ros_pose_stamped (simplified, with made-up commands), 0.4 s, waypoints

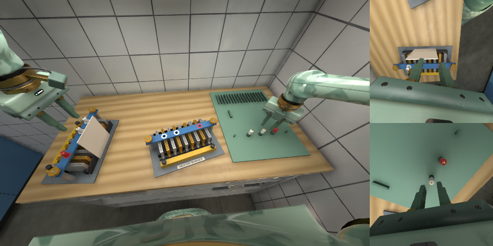R 434 -400 84, -1 0 -100, -76 -65 0, 27. L 405 310 238, 0 -1 -100, -94 33 0, 38. Base. Camera 152 -7 517, 61 -6 -79, -10 -100 0
right_pose: {position: {x: 0.4341, y: -0.3998, z: 0.0842}, orientation: {x: -0.909, y: 0.417, z: 0.003, w: 0.000}}
right_gripper: {position: 0.0271}
left_pose: {position: {x: 0.4054, y: 0.3097, z: 0.2378}, orientation: {x: 0.580, y: -0.815, z: 0.004, w: 0.003}}
left_gripper: {position: 0.0376}
base: {forward: 0.0000, left: 0.0000, turn_left: 0.000}

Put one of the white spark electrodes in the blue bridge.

right_pose: {position: {x: 0.4335, y: -0.4005, z: 0.0468}, orientation: {x: -0.909, y: 0.417, z: -0.001, w: 0.001}}
